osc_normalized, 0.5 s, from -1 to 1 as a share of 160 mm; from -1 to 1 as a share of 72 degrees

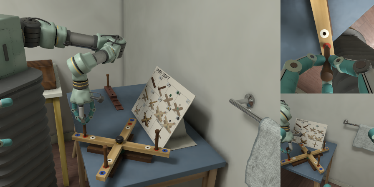R 390 -200 1168, 43 90 -7, 82 -42 -39, 142, tips 0 -82 147, 71 41 147, -71 41 147. L 310 194 919, 1 0 -100, 53 -85 1, 7, tips 0 11 146, 10 -6 146, -10 -6 146. Base. Camera 929 -554 1477, -40 82 -42, 89 45 2

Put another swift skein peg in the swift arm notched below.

[0.000, 0.000, 0.000, 0.000, 0.000, 0.000, -1.00, 0.000, 0.000, 0.000, 0.000, 0.000, 0.000, 0.000, 0.000, 0.000, -0.024, -0.010, -0.103, 0.015, -0.057, 0.000, 0.92, 0.000, 0.000, 0.000, 0.000, 0.000, 0.000, 0.000, 0.000, 0.000, 0.000, 0.000, 0.000]
